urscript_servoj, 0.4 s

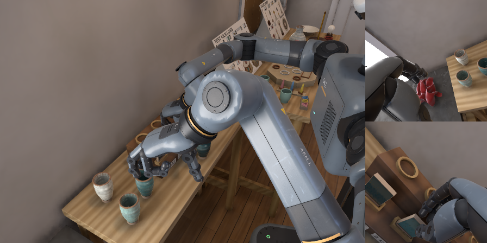R joints 78 42 -66 94 -132 95 -107, 583 -49 110, -3 -19 -98, 97 -24 2, 13, tips 17 32 124, 25 63 125, 6 61 125, -13 42 58. L joints 24 77 14 125 77 -98 38, 497 348 323, 0 0 -100, -100 0 0, 96, tips 17 13 122, 29 -106 123, 6 -107 125, -13 -40 67. Torso joints 597. Camera 386 708 723, 17 -78 -60, -98 -20 -2
servoj([1.3617, 0.7355, -1.1516, 1.6365, -2.3122, 1.6625, -1.8605]) # right
rq_move(220) # right
set_thumb([0.017, 0.032, 0.124]) # right
set_index([0.025, 0.063, 0.125]) # right
set_middle([0.006, 0.061, 0.125]) # right
set_ring([-0.013, 0.042, 0.058]) # right
servoj([0.4139, 1.3511, 0.2482, 2.1880, 1.3485, -1.7173, 0.6558]) # left
rq_move(0) # left
set_thumb([0.017, 0.013, 0.122]) # left
set_index([0.029, -0.106, 0.123]) # left
set_middle([0.006, -0.107, 0.125]) # left
set_ring([-0.013, -0.040, 0.067]) # left
set_torso([0.597])

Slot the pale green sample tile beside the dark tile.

servoj([1.3100, 0.9598, -1.0993, 1.8703, -2.2520, 1.6823, -1.8599]) # right
rq_move(189) # right
set_thumb([0.017, 0.027, 0.124]) # right
set_index([0.026, 0.068, 0.125]) # right
set_middle([0.006, 0.068, 0.125]) # right
set_ring([-0.013, 0.040, 0.065]) # right
servoj([0.4161, 1.3520, 0.2471, 2.1871, 1.3496, -1.7178, 0.6560]) # left
